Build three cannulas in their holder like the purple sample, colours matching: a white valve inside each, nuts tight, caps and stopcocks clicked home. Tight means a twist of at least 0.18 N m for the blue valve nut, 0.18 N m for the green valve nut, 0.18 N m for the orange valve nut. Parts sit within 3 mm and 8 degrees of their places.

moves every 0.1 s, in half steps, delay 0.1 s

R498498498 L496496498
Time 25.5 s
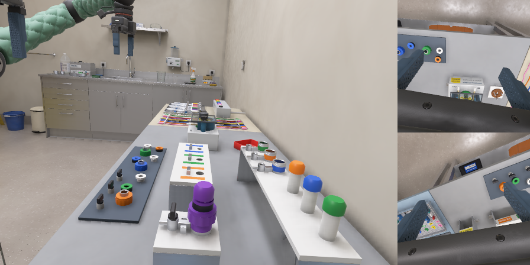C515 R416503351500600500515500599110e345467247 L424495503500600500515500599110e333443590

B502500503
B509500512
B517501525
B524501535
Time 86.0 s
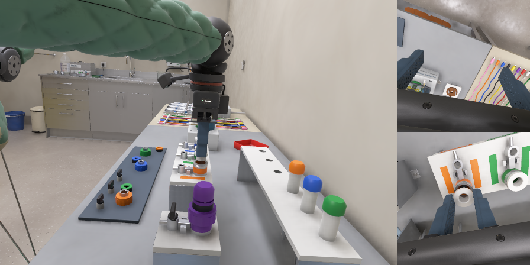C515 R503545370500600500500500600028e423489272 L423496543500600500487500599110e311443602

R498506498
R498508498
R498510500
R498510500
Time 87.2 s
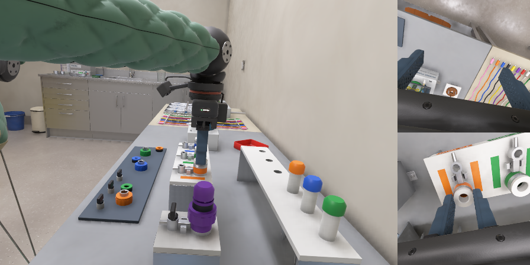C515 R503549371501600500500500600028e424491272 L423496543500600500487500599110e311443601

R498532498
hold
hold
R498512496502500502525e505498506
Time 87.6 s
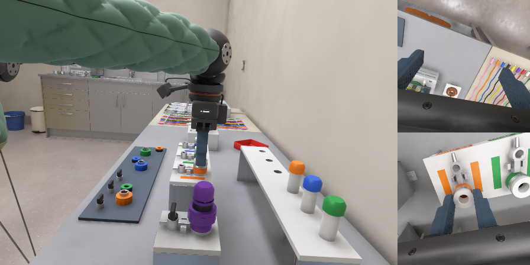C515 R503549371501600500500500600028e424491272 L423496543500600500487500599110e311442601

R498500496e505496506
R498498498
R496494498
R492476503
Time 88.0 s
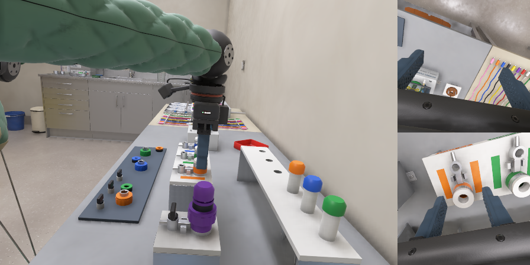C515 R504550371500600500500500600053e424490272 L424496543500600500487500599110e311443602

R485462511
R471468533
R455486554
R444508571
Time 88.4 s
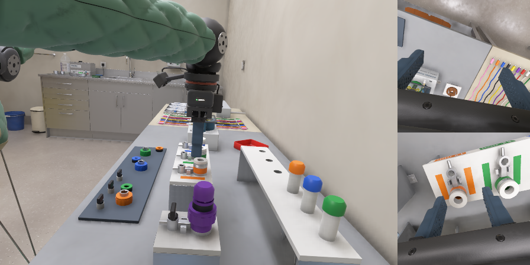C515 R498544377500600501500499600053e424488274 L423496543500600500487500599110e310443602

R438522578e529498536
R437530580
R435532580
R435536578500500500500
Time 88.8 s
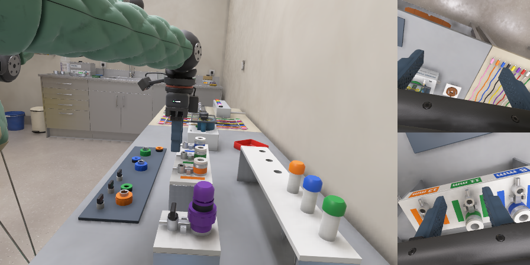C515 R486550394500600500500500600053e430488280 L423496543500600500487500599110e311443601

R436538576e538508549
R437540578e541510555
R438540576e539512553
R438544574e539516557
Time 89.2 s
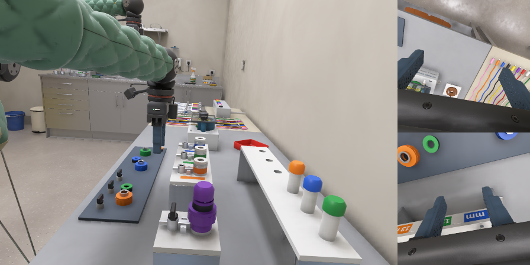C515 R473559410500600500500500600053e437490290 L423496543500600500487500599110e311443602

R440542573
R440542573
R447538565
R458530550
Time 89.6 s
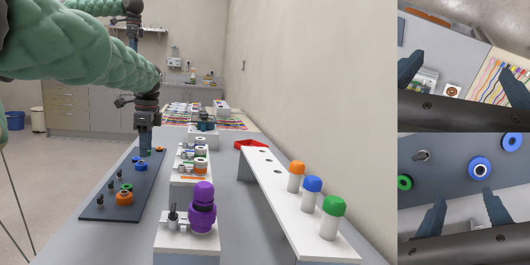C515 R461568426500600500500500600053e445493302 L423496543500600500487500599110e311443601

R471520533
R483508516
hold
R498496498
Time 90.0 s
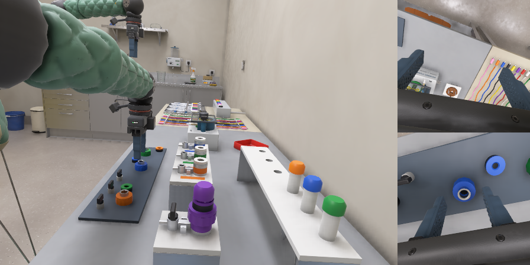C515 R457571430500600500500500600053e447494306 L423496543500600500487500599110e311443601

hold
R500502498
R504520498
R506540497e507522509
R504548498e507522509
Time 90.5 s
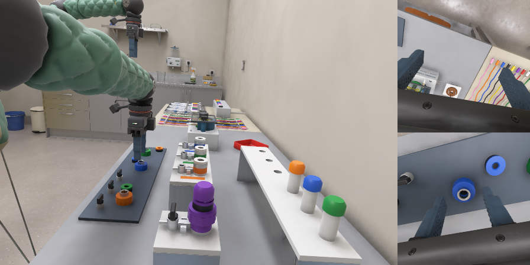C515 R458574430500600500500500600053e447496307 L423496543500600500487500599110e311443601

R502544498
R498526498
R498506498
hold
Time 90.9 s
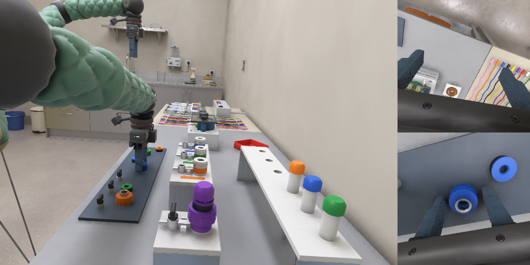C515 R458582430500600500500500600053e448499307 L423496543500600500487500599110e311443601

hold
R498498498500500500460
R498498498500500500460
R498498498500500500460
